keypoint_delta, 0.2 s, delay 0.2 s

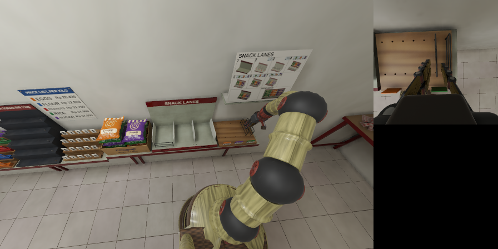R 505 817 604, -3 96 26, 100 0 10, 29. Base. Head -6 53. Camera 1790, 0 80 60, 100 0 0

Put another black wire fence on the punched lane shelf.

R495548525502500498502499498 B500500500
